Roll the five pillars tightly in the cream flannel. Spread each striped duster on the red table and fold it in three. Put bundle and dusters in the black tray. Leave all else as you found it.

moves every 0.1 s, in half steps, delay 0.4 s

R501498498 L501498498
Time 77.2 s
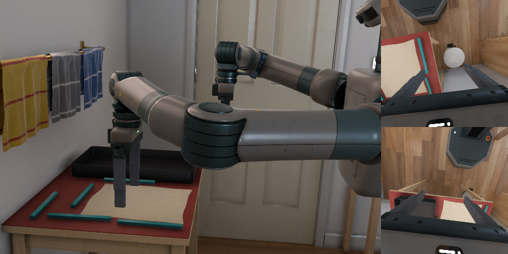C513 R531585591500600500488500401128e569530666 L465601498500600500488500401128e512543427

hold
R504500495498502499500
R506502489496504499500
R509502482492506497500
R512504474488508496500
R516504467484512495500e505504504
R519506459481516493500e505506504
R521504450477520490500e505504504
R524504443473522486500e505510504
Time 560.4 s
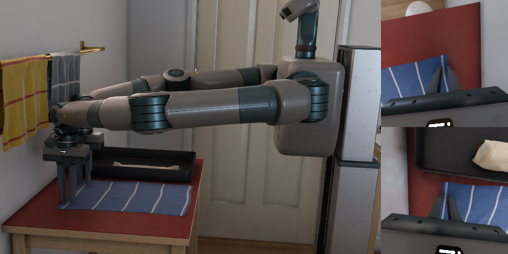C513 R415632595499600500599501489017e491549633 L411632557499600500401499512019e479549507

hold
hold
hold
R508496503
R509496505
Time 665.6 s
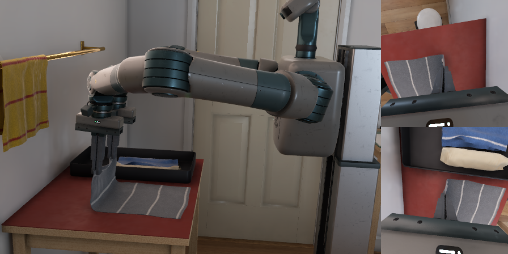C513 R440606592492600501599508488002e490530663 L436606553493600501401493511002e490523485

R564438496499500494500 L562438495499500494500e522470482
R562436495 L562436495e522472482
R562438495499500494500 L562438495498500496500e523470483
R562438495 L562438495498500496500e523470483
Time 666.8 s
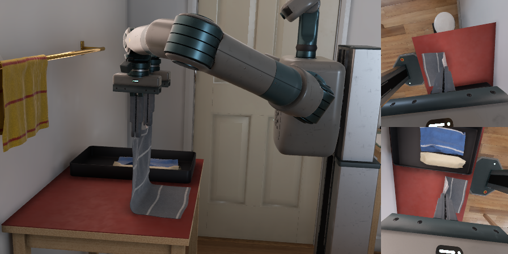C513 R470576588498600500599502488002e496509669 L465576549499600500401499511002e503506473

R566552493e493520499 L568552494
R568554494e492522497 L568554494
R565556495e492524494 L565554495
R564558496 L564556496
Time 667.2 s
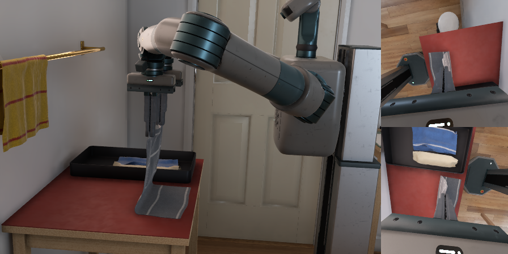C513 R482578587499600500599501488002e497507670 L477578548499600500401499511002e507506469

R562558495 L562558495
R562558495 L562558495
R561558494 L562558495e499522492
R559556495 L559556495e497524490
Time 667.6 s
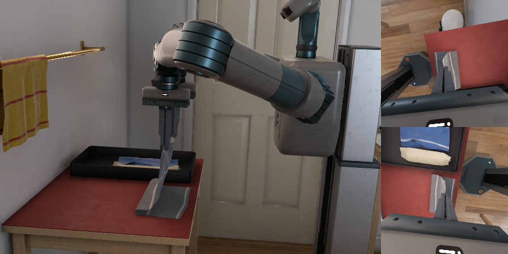C513 R492588585499600500599501488002e496510670 L488588547499600500401499511002e508510465

R551548496 L551548496e496522495
R540536498 L540534498
R526522500 L526520500
hold
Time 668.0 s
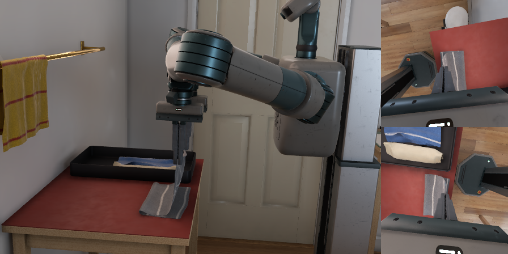C513 R502598584499600500599501488002e494514667 L497598546499600500401499511002e508514464

hold
hold
hold
R500498503 L500500503
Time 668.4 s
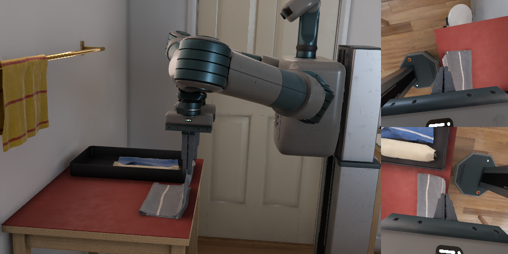C513 R507603584499600500599501488002e493517665 L502603545500600500401500511002e508516463

R493506502 L493506502
R482516504 L482516504
R468528506 L468528506
R458536505 L458536505
R451542508 L454542507
R451544508 L451544508
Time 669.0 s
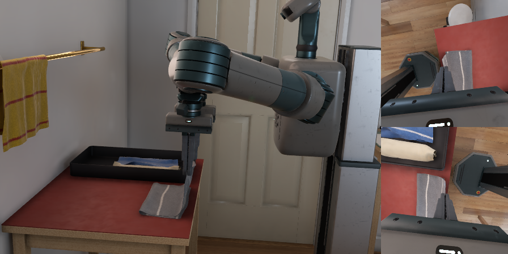C513 R506604584499600500599501488002e493518665 L501604545500600500401500511002e507517463

R451544508 L451544508
R448544508e495532506 L449544506
R451546508 L449544506
R451546508500500500500 L449546506500500500500
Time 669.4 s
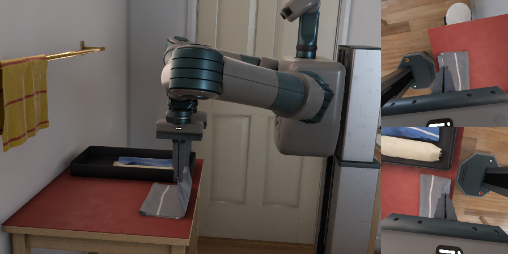C513 R499610585500600500599500488002e492522667 L495610546500600500401500511002e505520465

R451546508 L451546508e477520523
R451544508498500499500 L452546506e478522521
R451544508500500497500 L452544506500500497500
R454544507498500496500 L454544507
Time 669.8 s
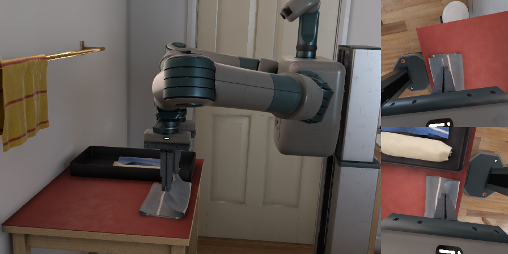C513 R491618586500600500599500488002e491527668 L486617547500600500401500511002e502525467

R461538505 L461536505500500497500
R471530505500500497512 L471528505500500497512
L485514503
R493506502 L495506504
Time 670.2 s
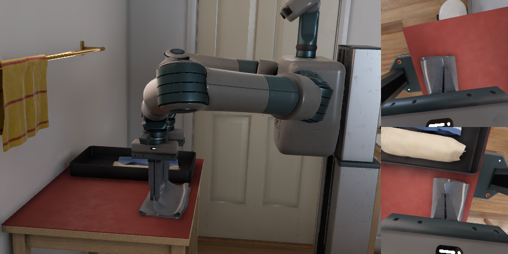C513 R481626587502600500599498488002e490535668 L476626548502600500401502511002e497530472

L499500502
R502498501499500502513 L502498501499500502513
hold
R502496501500500500511 L502496501500500500511
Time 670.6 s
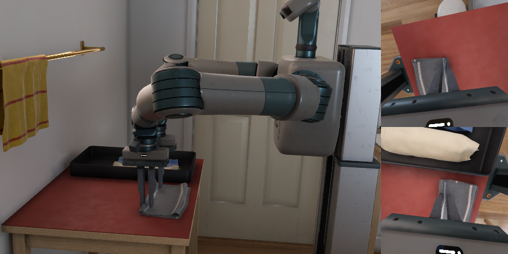C513 R477630587503600500599497488014e490538668 L473630548504600500401504511014e495532473

hold
hold
hold
hold
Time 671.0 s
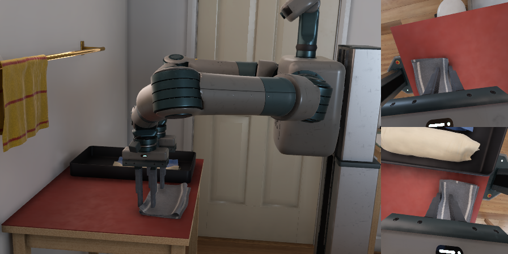C513 R477630587503600499599497488038e490539668 L473630548503600499401503511038e495532474

hold
R502500504498500499500 L501498506
R499500507498500496500 L498500509500500497500
R497504510499500494500 L497504510499500494500
R497508510499500494500 L496508512498500493500
R499510507499500494500 L498510509499500494500
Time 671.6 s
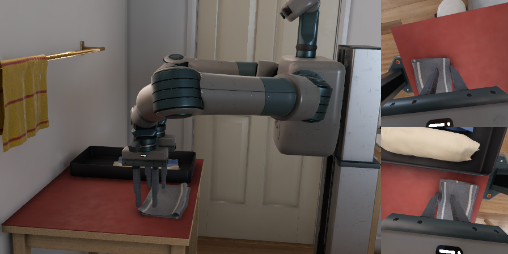C513 R477630587503600500599497488038e490539668 L472630548504600500401504511038e495532474

R499510504 L501510506
hold
hold
hold
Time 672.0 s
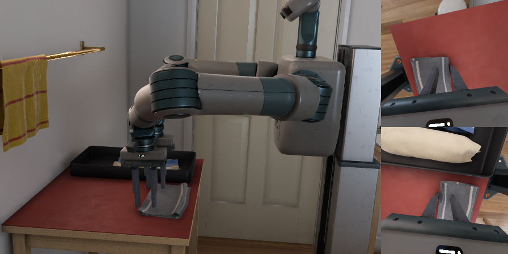C513 R476631588506600499599494488038e490541669 L472631550506600499401507511038e493533476

hold
R503500502 L502500501
R504502501 L502502501
R504506501 L502504501
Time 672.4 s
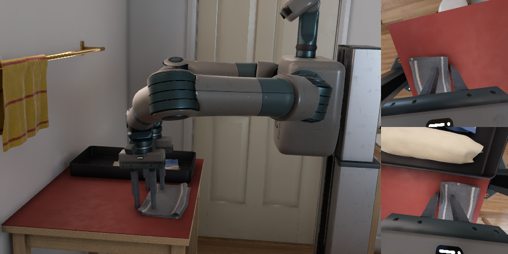C513 R476632589507600499599492488038e490541669 L472632550507600499401507511038e493534476

R503506500 L502506501
R502508501 L502506501
hold
R502506501
hold
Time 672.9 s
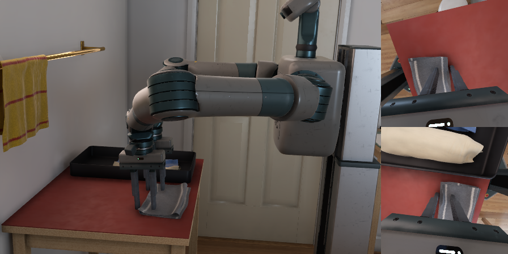C513 R476633589507600499599493488038e490542669 L472633550507600499401507511038e493534476

hold
R503506500498500499496 L504504501500500497496
R504506501
R507504501498500499495 L507504501498500499496
R510504500 L510504500
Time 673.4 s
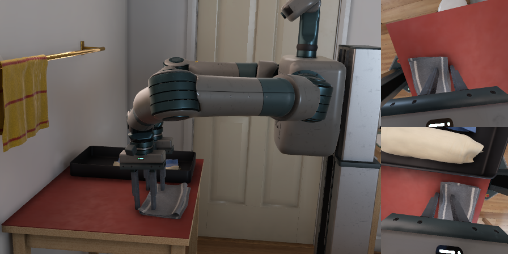C513 R476633589507600499599493488038e490542669 L472633550507600499401507511038e493534476

R510504500501500498495 L510502500498500499494
R513504500 L513502500
R510504500501500498496 L510502500501500498497
R512504501 L513502500
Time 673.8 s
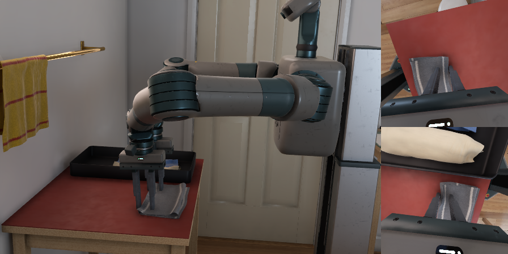C513 R476633589507600499599493488029e490542669 L472633550507600499401507511030e493534476

R510504500498500499496 L510504500500500500495
R510504500 L510504500
R509504502500500500495 L508504499498500499495
R509504502 L510504500
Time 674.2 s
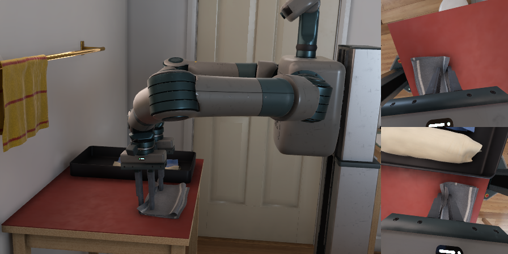C513 R477633589507600499599493488020e490542669 L473633550507600499401507511021e493534476

R509504502500500500496 L510504497500500500496
R509504502 L510504497
R510504503500500500495 L510504497500500500495
R510506503500500500495 L511504499
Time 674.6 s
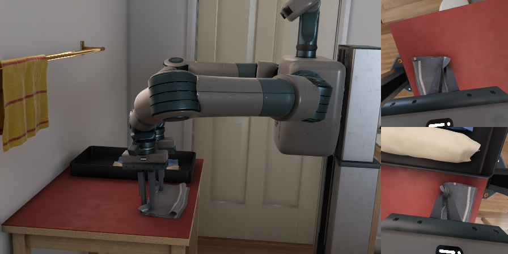C513 R478633588507600499599492488013e490542669 L474633550507600499401507511013e494534476

R509506505
hold
R506504505 L507504498
hold
